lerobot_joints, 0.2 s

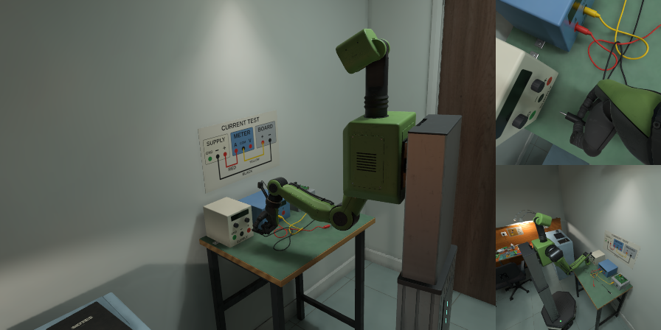R joints 16 -10 94 -96 111, 549 -49 73, 38 69 -61, -8 -64 -77, 1, tips 18 35 106, 18 57 108, 7 44 63, -10 42 56. Torso joints 768. Base. Camera -293 1075 801, 58 -76 -29, -81 -58 -8
{"j1.pos": 16.4, "j2.pos": -9.6, "j3.pos": 94.3, "j4.pos": -95.6, "j5.pos": 110.6, "grip.pos": 1, "thumb_x.pos": 17.5, "thumb_y.pos": 35.1, "thumb_z.pos": 106.2, "index_x.pos": 18.4, "index_y.pos": 57.3, "index_z.pos": 107.8, "middle_x.pos": 6.6, "middle_y.pos": 44.3, "middle_z.pos": 62.7, "ring_x.pos": -10.2, "ring_y.pos": 42.4, "ring_z.pos": 56.0, "t1.pos": 767.6, "forward.pos": 0.0, "left.pos": 0.0, "turn_left.pos": 0.0}

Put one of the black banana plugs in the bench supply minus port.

{"j1.pos": 17.0, "j2.pos": -9.3, "j3.pos": 92.3, "j4.pos": -94.1, "j5.pos": 110.7, "grip.pos": 0, "thumb_x.pos": 18.6, "thumb_y.pos": 44.8, "thumb_z.pos": 101.7, "index_x.pos": 20.0, "index_y.pos": 48.0, "index_z.pos": 102.3, "middle_x.pos": 6.6, "middle_y.pos": 44.3, "middle_z.pos": 62.6, "ring_x.pos": -10.1, "ring_y.pos": 42.4, "ring_z.pos": 56.0, "t1.pos": 767.6, "forward.pos": 0.0, "left.pos": 0.0, "turn_left.pos": 0.0}
